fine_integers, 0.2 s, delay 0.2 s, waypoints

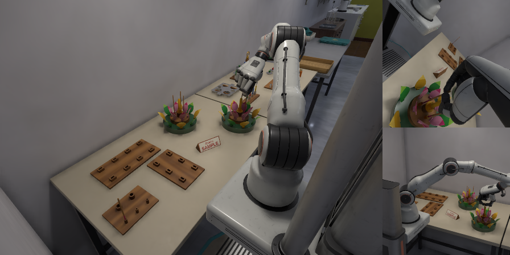R 401 -452 192, 17 12 -98, -5 99 11, 0, tips 25 53 155, 26 75 157, 9 63 94, -14 59 84, -31 58 76. Base. Camera -41 508 698, 53 -62 -57, -76 -65 -1
40115,-45194,19203,-603,29655,1701,0,2461,5345,15455,2632,7532,15714,925,6279,9406,-1448,5903,8398,-3067,5770,7606,0,0,0

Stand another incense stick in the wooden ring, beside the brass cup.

40116,-45198,19008,-703,29622,1832,0,2513,5697,15358,2708,7254,15473,918,6284,9401,-1481,5948,8373,-3000,5760,7600,-36,-32,0
